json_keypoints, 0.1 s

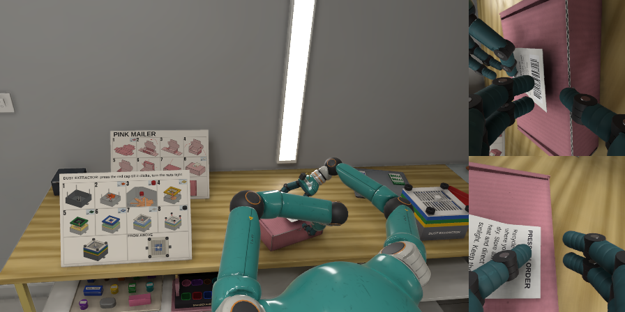R 640 -247 91, 15 78 -61, 97 1 25, 29, tips 0 -23 145, 12 23 147, -12 23 146. L 499 -237 110, 74 -11 -67, -66 12 -75, 23, tips 0 21 146, 12 -20 147, -12 -20 147. Base. Camera -354 469 944, 79 -39 -48, -43 -90 3
{"right": {"points": [622.1, -340.8, 164.1, 616.6, -247.2, 85.2, 664.0, -246.8, 97.7], "thumb": [0.0, -23.2, 144.9], "index": [11.5, 22.9, 146.5], "middle": [-11.5, 23.0, 146.5]}, "left": {"points": [410.9, -223.9, 189.5, 485.2, -234.3, 93.3, 513.7, -239.6, 125.7], "thumb": [0.0, 21.0, 145.6], "index": [11.5, -19.7, 146.6], "middle": [-11.5, -19.5, 146.6]}, "base": [0.0, 0.0, 0.000]}

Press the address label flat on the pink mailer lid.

{"right": {"points": [622.4, -340.4, 151.8, 611.4, -248.5, 69.6, 669.9, -247.7, 85.0], "thumb": [0.0, -35.1, 148.3], "index": [11.5, 23.3, 146.5], "middle": [-11.5, 22.9, 146.1]}, "left": {"points": [408.2, -211.5, 191.8, 471.9, -227.3, 89.1, 502.4, -236.7, 118.6], "thumb": [0.0, 20.9, 145.6], "index": [11.5, -19.8, 146.6], "middle": [-11.5, -20.4, 146.6]}, "base": [0.1, 0.2, 0.000]}
